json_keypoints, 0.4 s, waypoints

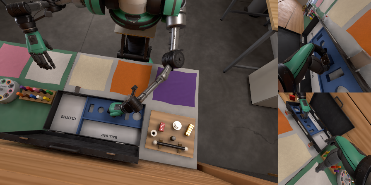R 424 -370 1059, 0 0 -100, 91 42 0, 96, tips 15 -12 123, 21 106 124, 4 106 125, -13 107 122, -28 104 102. L 610 -7 855, 13 1 -99, 0 100 1, 34, tips 15 -22 124, 23 -70 125, 5 -70 125, -10 -43 56, -22 -41 51. Base. Camera 774 134 1687, -35 -4 -94, -16 99 1
{"right": {"points": [423.9, -370.9, 1179.5, 371.1, -394.7, 1059.4, 476.5, -346.3, 1059.6], "thumb": [14.9, -12.0, 123.1], "index": [21.1, 105.6, 124.2], "middle": [3.9, 106.3, 125.3], "ring": [-12.6, 106.7, 121.6], "little": [-28.2, 104.4, 102.2]}, "left": {"points": [594.4, -7.8, 974.2, 609.8, 19.8, 855.4, 609.7, -33.9, 855.0], "thumb": [14.7, -21.6, 124.0], "index": [23.1, -70.2, 125.3], "middle": [5.4, -70.4, 125.1], "ring": [-9.8, -42.6, 55.6], "little": [-21.7, -41.4, 51.2]}, "base": [0.0, 0.0, 0.000]}

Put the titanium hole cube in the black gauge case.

{"right": {"points": [423.5, -370.4, 1179.1, 370.8, -394.2, 1059.0, 476.2, -345.7, 1059.1]}, "left": {"points": [593.9, -7.4, 972.0, 609.3, 13.3, 853.2, 609.3, -26.4, 852.9], "thumb": [17.5, -57.4, 110.4], "index": [21.4, -52.2, 120.4], "middle": [5.2, -53.4, 118.1], "ring": [-10.1, -42.1, 56.0], "little": [-21.0, -40.5, 52.0]}, "base": [0.1, -0.1, 0.000]}
